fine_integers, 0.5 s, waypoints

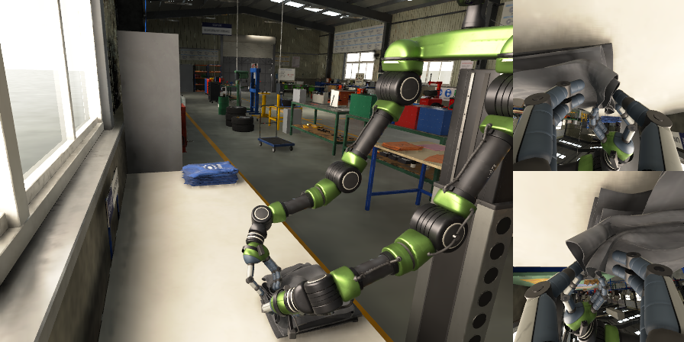R 624 -52 78, -18 64 -75, -96 -26 0, 40, tips 0 -30 146, 12 28 147, -12 27 147. L 623 60 77, -18 -64 -75, 96 -27 0, 41, tips 0 30 146, 12 -28 147, -12 -28 147. Base. Camera 978 823 746, -31 -91 -28, -95 32 3
62401,-5187,7844,-20595,15730,7882,4022,0,-2959,14589,1152,2801,14670,-1151,2746,14670,62320,6041,7745,20604,15700,-7880,4051,0,2955,14588,1152,-2817,14677,-1151,-2797,14693,0,0,0

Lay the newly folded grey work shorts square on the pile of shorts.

63059,-5070,8090,-20646,15425,7189,5482,0,-3659,14589,1151,3601,14670,-1152,3546,14670,62929,5970,8037,20626,15391,-7288,5482,0,3655,14588,1151,-3517,14678,-1152,-3597,14693,-8,1,-1
